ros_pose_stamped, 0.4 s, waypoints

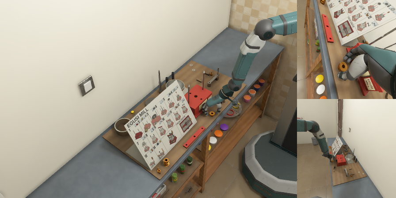R 437 -398 40, 0 0 -100, 67 -75 0, 47, tips 15 16 124, 24 78 126, 6 78 125. Base. Camera 1493 189 1378, -48 -51 -71, -67 74 -8
pose: {position: {x: 0.4366, y: -0.3979, z: 0.0396}, orientation: {x: -0.934, y: -0.356, z: -0.001, w: 0.001}}
gripper: {position: 0.0472}
thumb: {thumb_x: 0.0148, thumb_y: 0.0159, thumb_z: 0.1244}
index: {index_x: 0.0235, index_y: 0.0778, index_z: 0.1257}
middle: {middle_x: 0.0060, middle_y: 0.0785, middle_z: 0.1253}
base: {forward: 0.0000, left: 0.0000, turn_left: 0.000}

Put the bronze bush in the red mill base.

pose: {position: {x: 0.4364, y: -0.3977, z: 0.0358}, orientation: {x: -0.934, y: -0.357, z: -0.002, w: 0.000}}
gripper: {position: 0.0360}
thumb: {thumb_x: 0.0148, thumb_y: 0.0229, thumb_z: 0.1244}
index: {index_x: 0.0235, index_y: 0.0718, index_z: 0.1257}
middle: {middle_x: 0.0060, middle_y: 0.0735, middle_z: 0.1253}
base: {forward: -0.0001, left: 0.0000, turn_left: 0.000}
